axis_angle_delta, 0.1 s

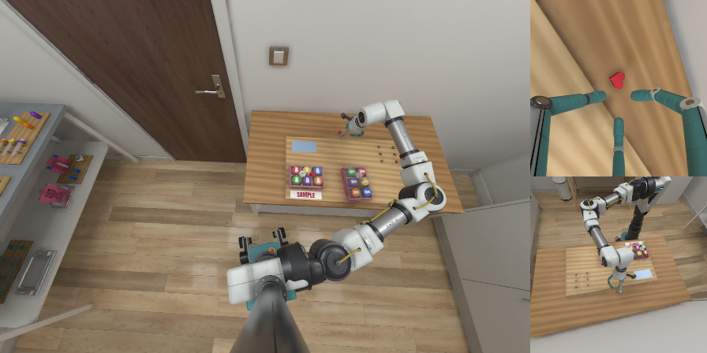R 624 -597 54, 32 -21 -92, 23 -93 29, 40, tips 0 -26 200, 23 13 200, -23 13 199. Base. Camera 143 -23 899, 35 -7 -93, -21 -98 -1

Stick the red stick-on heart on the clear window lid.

position: 0.7 0.2 -0.4; rotation: 0.46 0.24 -0.85 9.5; gripper: 4.2; thumb: 0.0 0.0 0.0; index: 0.0 0.0 0.0; middle: -0.1 0.0 0.0
base: 0.0 0.0 0.0
